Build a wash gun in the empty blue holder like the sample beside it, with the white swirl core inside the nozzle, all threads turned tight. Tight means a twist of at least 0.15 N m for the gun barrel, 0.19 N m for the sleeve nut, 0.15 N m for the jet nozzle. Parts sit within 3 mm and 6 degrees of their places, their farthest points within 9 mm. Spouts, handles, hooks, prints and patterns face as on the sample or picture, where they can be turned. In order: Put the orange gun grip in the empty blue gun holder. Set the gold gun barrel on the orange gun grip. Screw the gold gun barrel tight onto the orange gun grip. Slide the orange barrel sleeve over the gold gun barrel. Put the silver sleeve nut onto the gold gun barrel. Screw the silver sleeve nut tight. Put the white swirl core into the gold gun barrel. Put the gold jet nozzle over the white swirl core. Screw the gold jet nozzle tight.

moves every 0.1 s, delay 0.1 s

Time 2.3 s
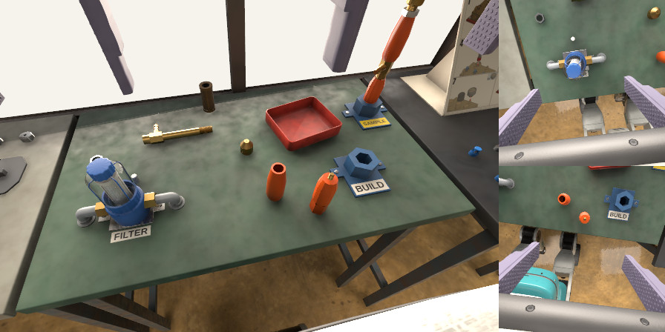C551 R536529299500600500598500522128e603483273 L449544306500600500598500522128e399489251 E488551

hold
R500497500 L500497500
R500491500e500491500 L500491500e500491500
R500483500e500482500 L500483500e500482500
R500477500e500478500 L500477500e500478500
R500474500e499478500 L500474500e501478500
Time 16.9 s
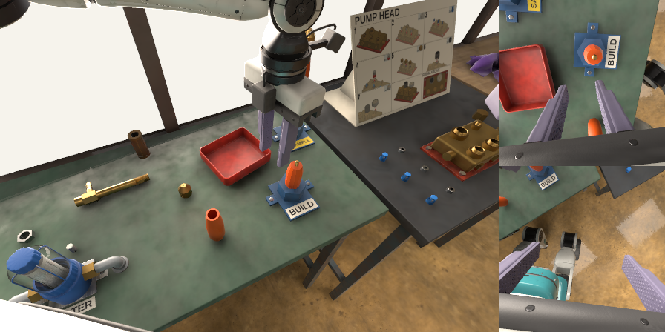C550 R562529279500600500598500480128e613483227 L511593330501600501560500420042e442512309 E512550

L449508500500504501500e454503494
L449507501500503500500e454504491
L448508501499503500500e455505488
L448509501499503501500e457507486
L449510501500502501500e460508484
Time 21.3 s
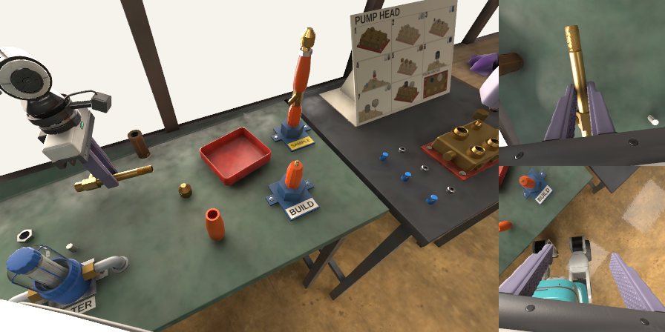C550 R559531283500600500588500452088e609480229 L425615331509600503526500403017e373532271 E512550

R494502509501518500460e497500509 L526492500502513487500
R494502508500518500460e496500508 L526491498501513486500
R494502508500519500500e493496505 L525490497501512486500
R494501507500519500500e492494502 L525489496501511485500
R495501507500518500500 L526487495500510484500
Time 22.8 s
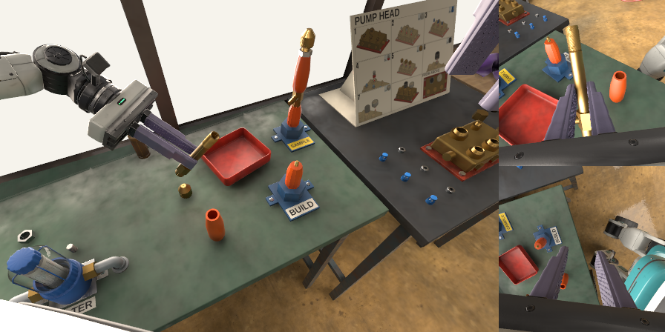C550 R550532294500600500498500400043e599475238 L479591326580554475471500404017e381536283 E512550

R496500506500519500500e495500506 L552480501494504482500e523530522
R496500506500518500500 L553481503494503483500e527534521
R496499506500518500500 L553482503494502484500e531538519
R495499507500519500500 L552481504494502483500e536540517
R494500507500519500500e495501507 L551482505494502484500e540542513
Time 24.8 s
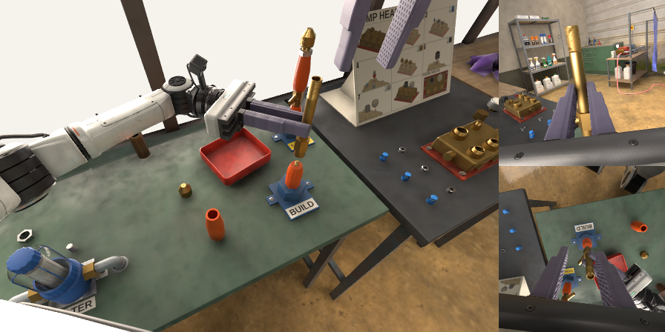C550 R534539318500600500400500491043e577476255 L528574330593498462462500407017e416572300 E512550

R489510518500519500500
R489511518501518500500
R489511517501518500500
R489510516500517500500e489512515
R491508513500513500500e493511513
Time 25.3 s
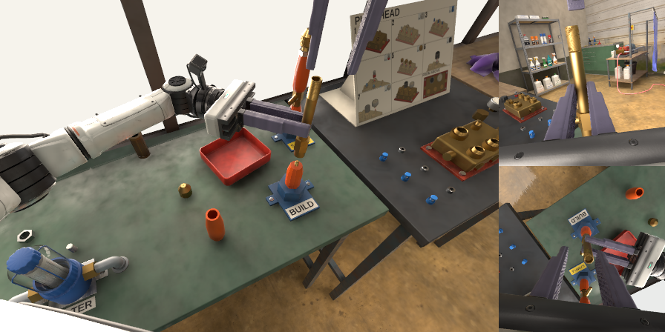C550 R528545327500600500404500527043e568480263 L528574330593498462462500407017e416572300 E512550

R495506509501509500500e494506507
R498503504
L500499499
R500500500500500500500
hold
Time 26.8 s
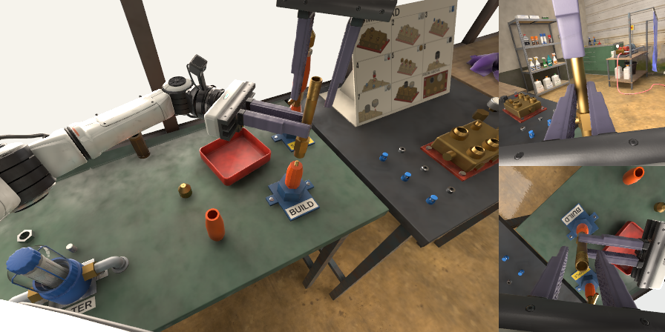C550 R526560331500600500407500538043e570487270 L528574330593498462462500407017e416572300 E512550

R500500500500500500460
R500500500500500500460
R500500500500500500460
hold
R500500500500500500461
hold
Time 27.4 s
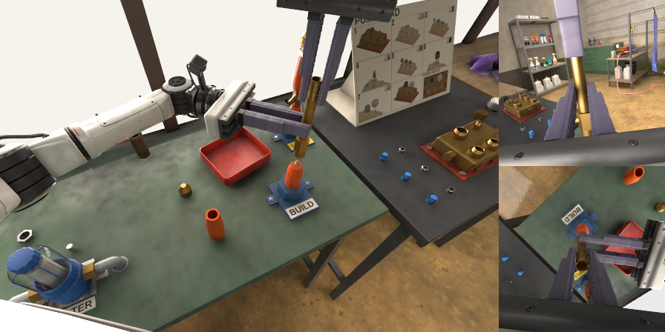C550 R527561331500600500407500538018e570487270 L528574330593498462462500407017e416572300 E512550

hold
hold
hold
hold
L500500500500500500523
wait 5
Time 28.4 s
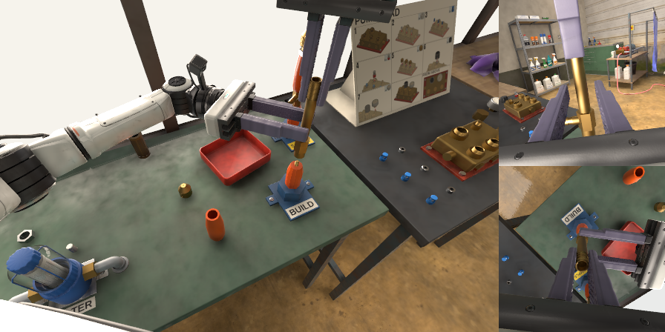C550 R527561331500600500407500538018e570488270 L528574330593497462462500407040e416572300 E512550

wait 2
R500500500500486500500 L493500503
R500501500500471500500 L485500506e497506495
R500501500500460500500 L474501511e496510493
R500501500500451500500 L467502513e495509493
R500501499499447500500 L464501515e496507494
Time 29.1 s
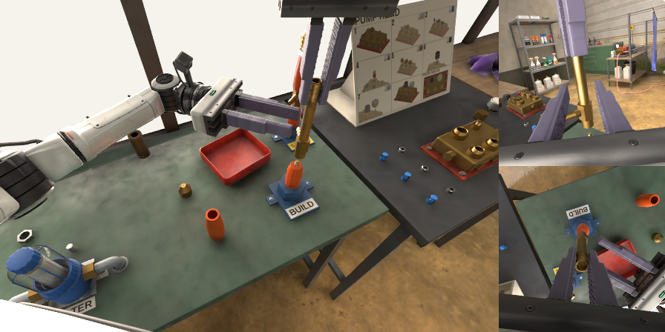C550 R527561331500600501401500490018e572490271 L520574334593498462462500407040e415574298 E512550

R500501500499447500500 L466501514e499506496
R500501500500447501500 L474501510e501505497
R500501500500446501500 L483500507e503504498
R500501500500446500500 L492500503
R500502499500446500500
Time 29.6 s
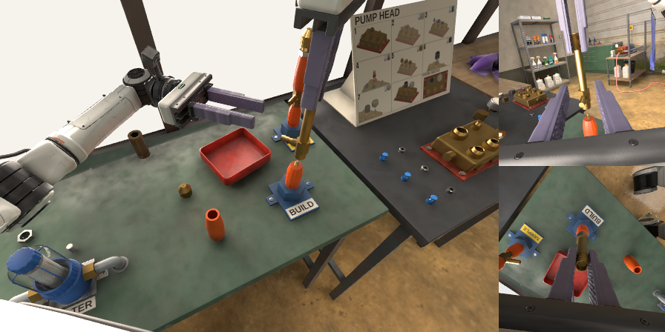C550 R527562331500600500458500409018e576495274 L505574339593498462462500407040e414577296 E512550

R500502499500446500500
R500501500500446500500e502508504
R499501500500447500500
R500501500500448500500
R500501500500455500500
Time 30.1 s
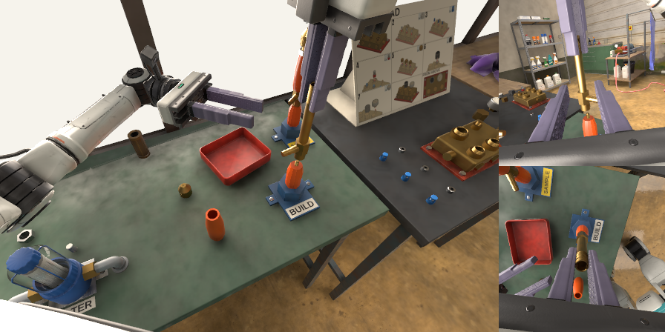C550 R527563331500600500556500417018e579501277 L505574339593498462462500407040e414577296 E512550

R500501500500466500500
R500501499500482499500
R500500500500494500500
hold
R500499500
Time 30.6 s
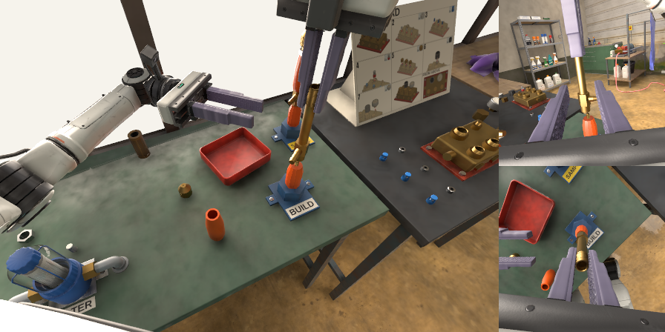C550 R527564331500600500585500448018e580504278 L505574339593498462462500407040e414577296 E512550

hold
hold
R500499500
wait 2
R499500499
R498501498
R498503498
R499505499
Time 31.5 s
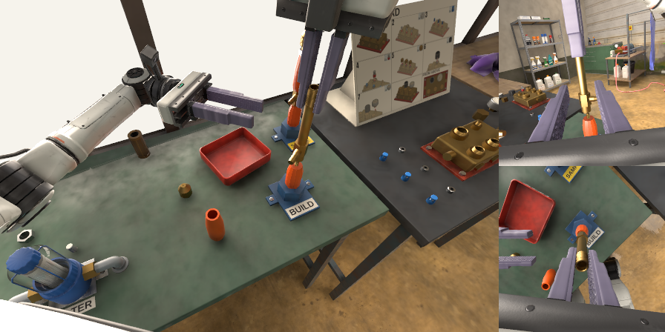C550 R526564331500600500585500448018e580504278 L505574339593498462462500407040e414577296 E512550

R500505500
R500505500
R500505499e500498500
R500505499
R500503500
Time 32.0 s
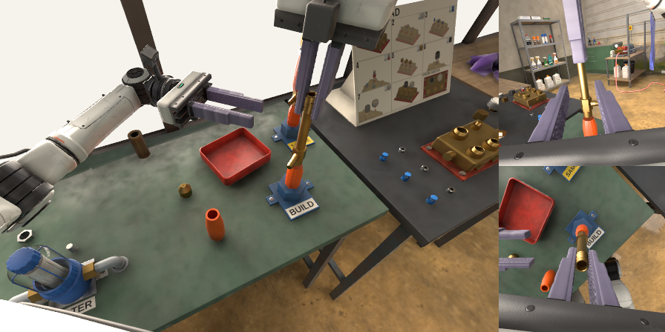C550 R526567330500600500585500448018e580505278 L505574339593498462462500407040e414577295 E512550

hold
R500500500
R500500500
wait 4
R500500500500514500500
R500500500500529500500
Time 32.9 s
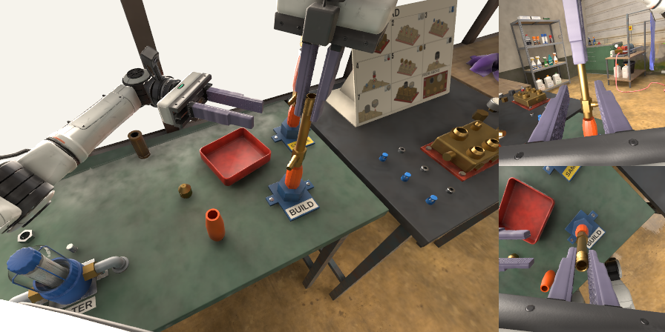C550 R526568330500600500585500448018e580505278 L505574339593498462462500407040e414577296 E512550

R500500500500540500500
R500500500500548500500
R500500500500551499500e494490496
R500500500499552499500
R500500500499553500500
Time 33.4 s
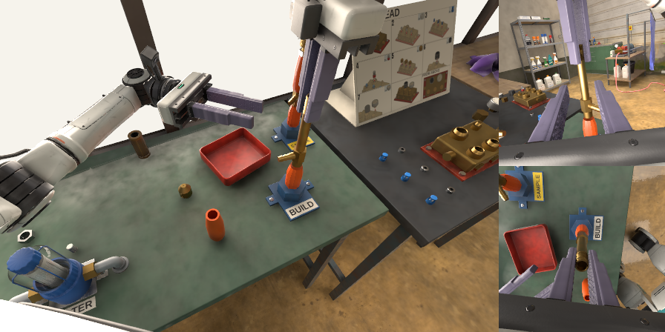C550 R526568330500600500524501403018e579501277 L505574339593498462462500407040e414577296 E512550

R500500499500552500500e494489496
R500500499500552499500
R500500499499552500500
R500500499499552500500
R500500499499552500500e491489495
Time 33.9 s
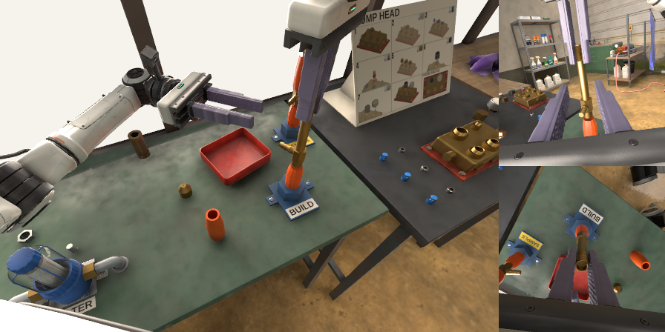C550 R526568331500600501430500428018e577496274 L505574339593498462462500407040e414577296 E512550

R500500499499553500500
R500500499499553500500
R499500499499552500500
R499500499499552500500
R499500499499552501500
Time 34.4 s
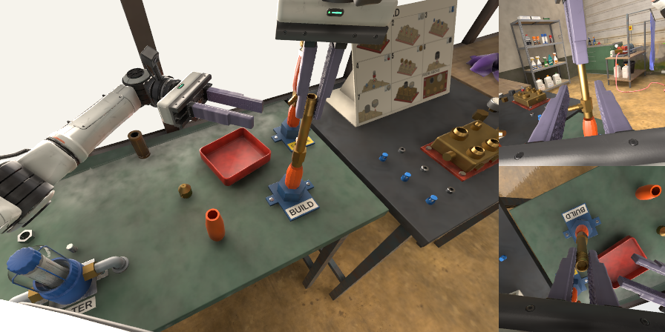C550 R526568331500600501402500521018e572490272 L505574339593498462462500407040e414577296 E512550

R500500499499552501500e495495497
R499500499499552500500e499500500
R499500499499552500500e500501501
R500500499499552501500e501501500
R500500499499551501500
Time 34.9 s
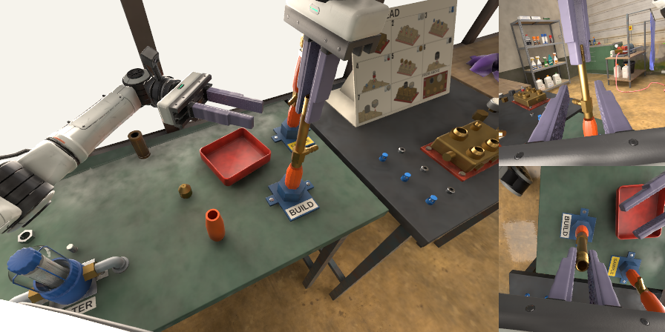C550 R526568330501600501465500594018e569488270 L505575339593498462462500407040e414577295 E512550

R500500500499544501500
R499500500499534500510
R499500499500519500509
R500500499
hold
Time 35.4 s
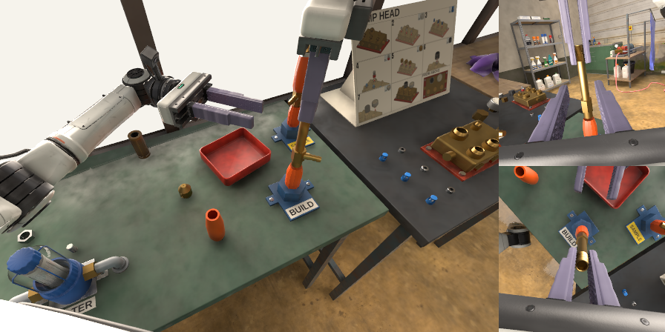C550 R526568330501600501535499594018e567486269 L505574339593498462462500407040e414577296 E512550

hold
hold
hold
hold
hold
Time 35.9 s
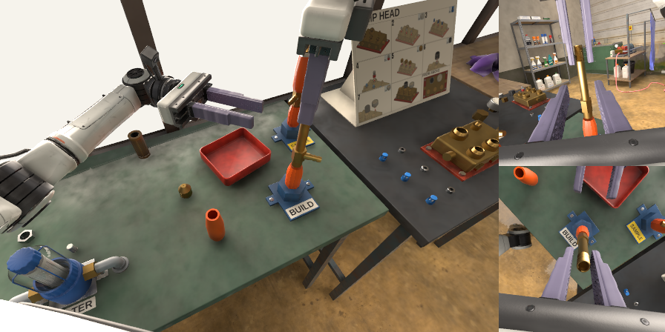C550 R526568330500600501535499594027e567486269 L505574339593498462462500407040e414577296 E512550

hold
R501501501
hold
hold
hold
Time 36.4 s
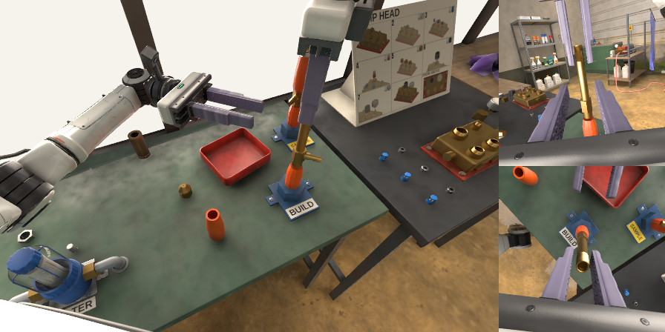C550 R526568331500600500535500594027e567486269 L505574339593498462462500407040e414577296 E512550

R500500500500497500500
R500500500499483500500
R500500500499467500500
R499500500500456500500
R499500500500449500500
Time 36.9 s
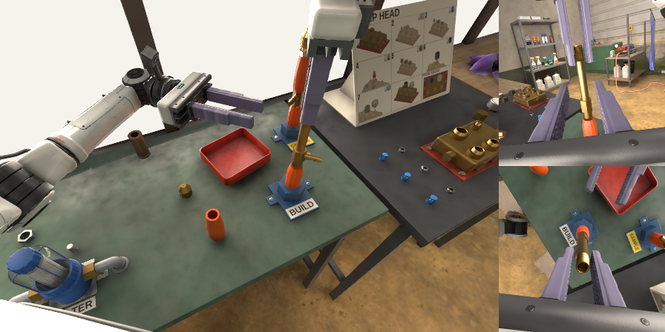C550 R526568331500600500509500600027e569488270 L505574339593498462462500407040e414577296 E512550

R500500500500446500500
R501501500500446500500
R500500500500446500500
R500500500500446501500
R500500500500446501500e507508504
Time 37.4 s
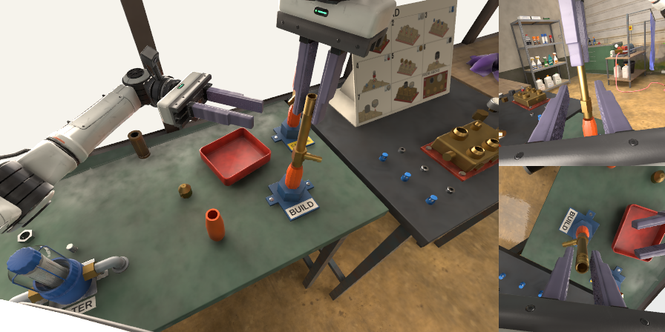C550 R526568331500600500420500560027e574494274 L505574339593498462462500407040e414577296 E512550

R500500500500446500500
R499500500500446500500
R500500500500446500500
R501500500500446500500
R500500500500446500500
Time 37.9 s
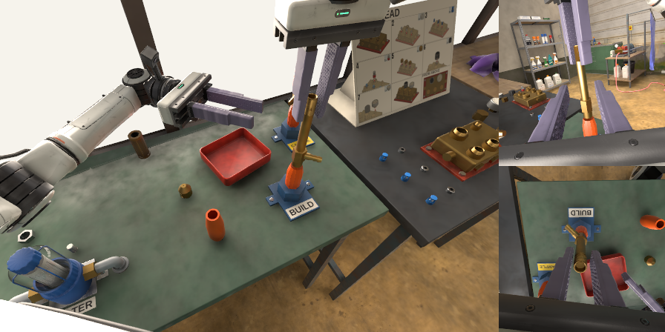C550 R526568330500600500408500461027e578499276 L505574339593498462462500407040e414577295 E512550

R500500500500446500500e503507503
R500501500500446500500
R500500500500446500500
R500500500500446500500
R500500500500446500500
